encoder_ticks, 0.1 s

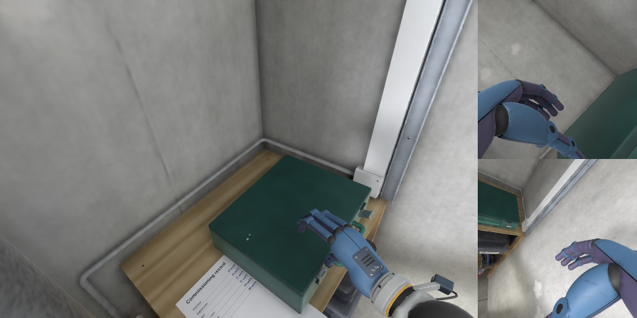R joints 157 15 -90 73 116 -105 60, 437 49 528, 0 0 -100, 100 0 0, 116, tips 15 -27 139, 23 111 142, 6 111 142, -11 111 137. L joints 59 15 7 119 -12 -97 1, 713 477 172, 62 35 -70, -62 -32 -71, 75, tips 15 4 142, 23 -86 142, 6 -86 142, -10 -87 137. Torso joints 428. Camera 412 611 656, 79 3 -62, -5 -99 -11
3838,2224,1018,2873,3365,851,2735,116,15,-27,139,23,111,142,6,111,142,-11,111,137,2720,2214,2126,3404,1911,949,2057,75,15,4,142,23,-86,142,6,-86,142,-10,-87,137,428

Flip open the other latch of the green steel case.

3838,2226,1018,2874,3365,851,2735,116,15,-27,139,23,111,142,6,111,142,-11,111,137,2709,2214,2131,3410,1893,946,2069,75,15,3,142,23,-86,142,6,-86,142,-10,-87,137,429
